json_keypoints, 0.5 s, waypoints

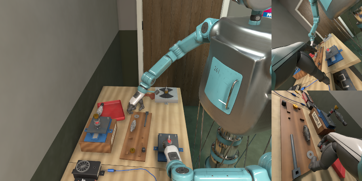R 429 -316 42, 0 0 -100, 95 30 0, 26, tips 16 19 106, 16 75 108, 7 44 74. L 403 138 131, -6 -44 -90, 11 89 -44, 96, tips 15 12 123, 24 -105 124, 6 -106 125. Base. Camera 657 649 825, -20 -82 -53, -97 25 -3
{"right": {"points": [428.9, -315.8, 162.0, 406.8, -322.6, 42.1, 450.5, -308.9, 42.0], "thumb": [16.1, 18.6, 106.0], "index": [16.3, 75.2, 107.7], "middle": [6.7, 43.6, 73.9]}, "left": {"points": [410.2, 191.1, 238.1, 409.6, 189.9, 104.9, 396.4, 86.8, 156.3], "thumb": [15.1, 12.0, 123.1], "index": [24.0, -105.4, 124.3], "middle": [6.2, -106.1, 125.3]}, "base": [0.0, 0.0, 0.000]}

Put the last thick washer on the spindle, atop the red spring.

{"right": {"points": [427.6, -315.8, 124.5, 405.2, -322.9, 4.5, 449.4, -309.1, 4.4], "thumb": [16.0, 18.5, 106.0], "index": [16.3, 75.3, 107.6], "middle": [6.7, 43.5, 73.5]}, "left": {"thumb": [15.1, 11.9, 123.1], "index": [23.2, -105.6, 124.3]}}
